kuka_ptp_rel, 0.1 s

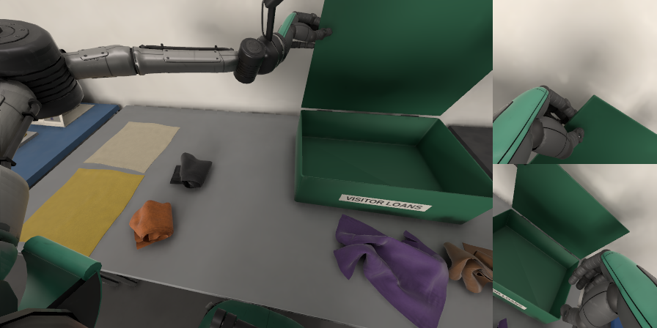R joints 90 80 -42 120 87 -88 30, 443 -301 370, 9 1 -100, 98 16 9, 32, tips 15 23 124, 21 70 126, 4 70 125, -12 71 122, -27 73 109. L joints 111 40 -108 93 162 27 11, 691 24 359, 46 -88 -15, -87 -41 -29, 0, tips 16 -42 122, 20 -56 124, 5 -58 124, -12 -58 122, -28 -60 109. Torso joints 231. Base. Head 19 40. Camera 139 27 481, 63 25 -74, 32 -95 -5

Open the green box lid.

R: PTP_REL {A1 0.58, A2 -0.40, A3 0.20, A4 -0.16, A5 0.06, A6 -0.66, A7 0.11}
R: GRIP(31.4)
L: PTP_REL {A1 5.39, A2 -3.05, A3 -6.51, A4 -2.36, A5 0.29, A6 -2.14, A7 7.66}
L: SET_index({index_x 0.5, index_y 2.0, index_z -1.0})
L: SET_middle({middle_x 0.5, middle_y 2.0, middle_z 0.1})
L: SET_little({little_x 1.0, little_y -0.1, little_z 0.3})
SET_torso({t1 -2.5})
